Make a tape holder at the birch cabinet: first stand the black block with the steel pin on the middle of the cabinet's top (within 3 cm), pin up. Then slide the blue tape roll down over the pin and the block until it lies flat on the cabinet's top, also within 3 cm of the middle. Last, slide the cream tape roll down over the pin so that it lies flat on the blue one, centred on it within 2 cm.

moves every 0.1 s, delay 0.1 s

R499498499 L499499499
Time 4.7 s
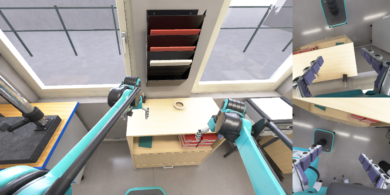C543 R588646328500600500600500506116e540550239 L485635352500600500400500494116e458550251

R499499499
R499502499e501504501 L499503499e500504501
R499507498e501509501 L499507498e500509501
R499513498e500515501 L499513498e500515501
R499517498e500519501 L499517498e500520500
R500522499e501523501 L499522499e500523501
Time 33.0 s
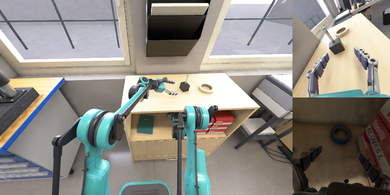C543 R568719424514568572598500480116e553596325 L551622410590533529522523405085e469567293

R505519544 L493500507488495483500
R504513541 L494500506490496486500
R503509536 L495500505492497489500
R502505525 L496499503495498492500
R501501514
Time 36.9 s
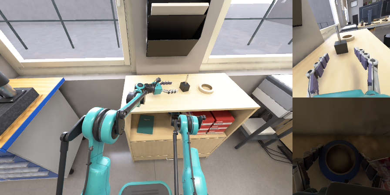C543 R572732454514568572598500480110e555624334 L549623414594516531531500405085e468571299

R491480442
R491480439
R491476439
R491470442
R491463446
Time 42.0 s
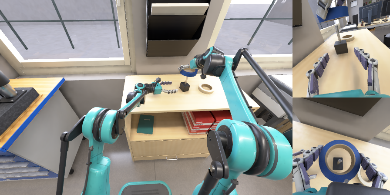C543 R572595427489568572599500514110e552555276 L549623414594516531532500405085e469572300

L540515514499501505500
L538512513
L534508511499500503500
L531503509
L528500508500500501500
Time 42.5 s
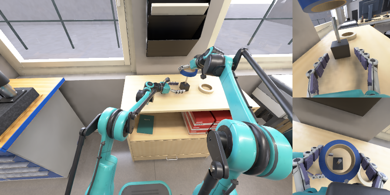C543 R572595427490568572599500514110e552555276 L565629420593522529530500405085e476580306

L526499506
L521498506
L513498503
hold
hold
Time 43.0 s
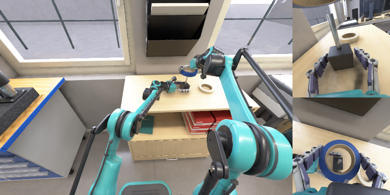C543 R572595427490568572599500514110e552555276 L575629423593523529530500405085e481585309

hold
L499498499
hold
L499498499500500500460
L499498499500500500460
L499498499500500500460
L499498499500500500460
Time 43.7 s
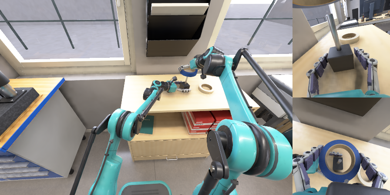C543 R572595427489568572599500514110e552555276 L576629423593523529530500405078e481585309

L499498499500500500460
L499498499500500500490
L499498499500500500490
L499498499500500500490
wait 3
L499499499
L499500499
hold
hold
R499512501499498500500
R499526502498496500500
R499539503497494500500
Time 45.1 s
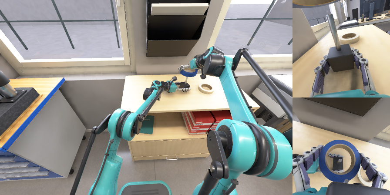C543 R572595427489568572599500515110e552555277 L576629424593523529530500405059e481585309

R499543502497493500500
R498540502497494500500
R498535501497495500500
R498526501
R499519500498498500500
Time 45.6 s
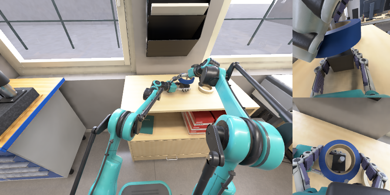C543 R571614428483571568597501523110e554557282 L576629424593523529530500405059e481585309

R499513500
R500509499499499500500
R500505498
R501501495
R502499494
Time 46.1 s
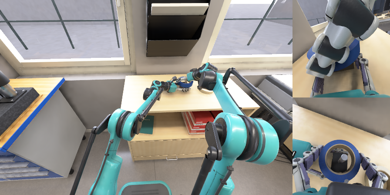C543 R571619429482572567597502525110e555558283 L576629424593523529530500405059e481585309

R502499493
R501499495501497503500
R498499496502494505500
R497499496502490506500
R496500497502487504500
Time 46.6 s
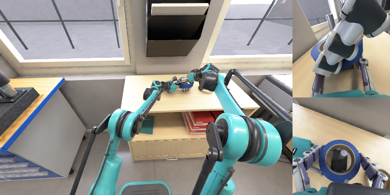C543 R572619427479571567596503527110e556557283 L576629424593522530531500405059e481585309

R496500497501485503500
R496500496501485502500
R495500496500485502500
R495500497500485501500
R495498497500485500500
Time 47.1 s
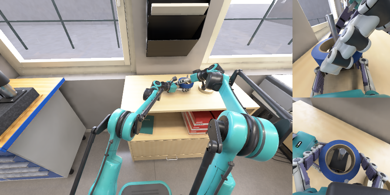C543 R571619427464569563589505544110e559560286 L575629423593522530531500405059e481585309

R495498497500485500500
L500500499500502500500
R496498497
hold
hold
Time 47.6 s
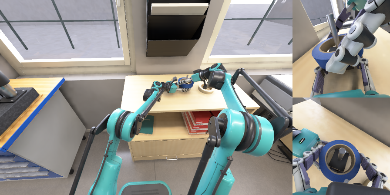C543 R571619426457569558584506554110e560561289 L575629424592522533534500406059e481583308

R496498497500490500500 L500500500
R496498496500487500500 L500501500
R496499495500484500500 L500502501
R496499494500483501500 L500502501
R497499494500484501500 L500503501
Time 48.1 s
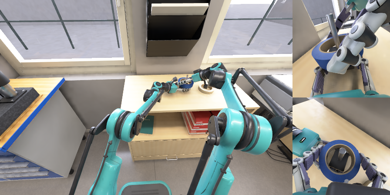C543 R570619426454569556581506559110e561562291 L575629424591523536537500407059e481583307

R497499495500485501500
hold
R496499497500490500500
R496499498499490500500
R496499498499490500500
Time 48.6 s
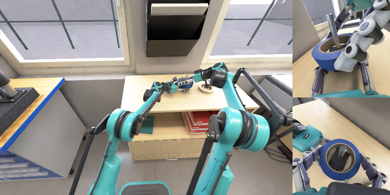C543 R570619426450569552576506565110e563564293 L575629424591523535536500407059e481583307

R496499498500490500500
R496499498500490500500
R496499498500490500500
R496499498500490500500
R495499499500490500500
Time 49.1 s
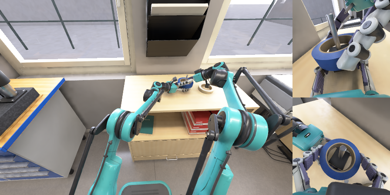C543 R570619425448569550573506568110e563565294 L575629424591523535536500407059e481583308

R495499499500490500500
R495499499
R495499499500490500500
hold
R495499499500490500500
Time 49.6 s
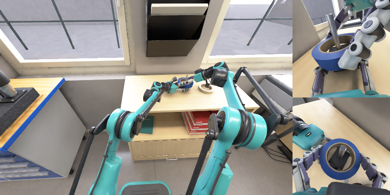C543 R570619425446569549571506570110e564566295 L575629424591523535536500407059e481583308

hold
hold
hold
R493499496500490499500 L501503503
R491499494500488499500 L502504505
R489499491500487498500 L503504507
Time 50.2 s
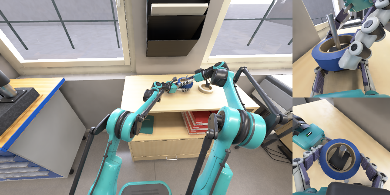C543 R570619425446569548570506571110e564566296 L575629424591523535536500407059e481583308

R488499489500486498500 L504505509
R489500489500486499500 L504505509500507500490
R490500490499487500500 L504505509500506500490
R489502492500489501500 L504504509499505500490
R489503492501490501500
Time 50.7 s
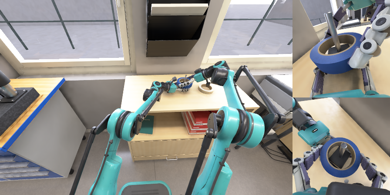C543 R570619424443570544562501578109e565567297 L575630425592522533533501406061e481585309

R488504492502490500500
R487505492503491500500
R487507492503491500490
R487508492503491500500
hold
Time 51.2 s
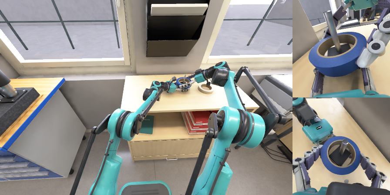C543 R569619423441568544556495582108e565567297 L575630425592522531532500405062e481586310

L504504508
R491507496496497501500 L503504506
R493506499494500501500 L503504504
R495505502493504502500 L502504502
R496505504492506502500 L501503500
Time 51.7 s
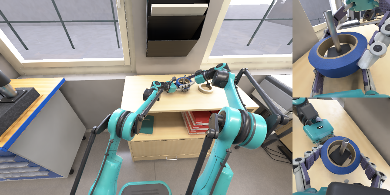C543 R569619423441566545556494582108e565567297 L575630425592523531532500405061e481585310

R495504505494505502500
L501501500501502499490
R494503503 L501500499501502499490
L501500499501502499490
hold
